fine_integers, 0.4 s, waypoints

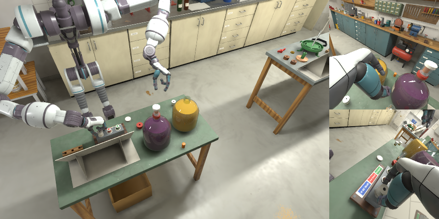R 541 -33 99, 2 -1 -100, -14 99 -1, 22, tips 22 28 153, 22 88 155, 9 54 93. L 540 422 305, 53 -41 -75, -62 -79 -1, 23, tips 21 -27 154, 22 -88 155, 8 -54 93. Base. Camera 1442 -16 1185, -60 31 -74, 45 89 1
54145,-3310,9912,-2262,31176,-190,2238,2177,2816,15330,2236,8775,15490,877,5414,9274,53960,42199,30492,25878,-9013,9910,2345,2114,-2743,15353,2226,-8811,15497,814,-5445,9289,0,0,0

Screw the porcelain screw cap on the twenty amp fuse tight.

54021,-3170,9948,-14967,27578,-162,2236,2169,2832,15330,2189,8745,15480,871,5353,9228,53967,42219,30507,25860,-9016,9919,2372,2101,-2757,15353,2225,-8840,15496,803,-5453,9307,10,-17,0
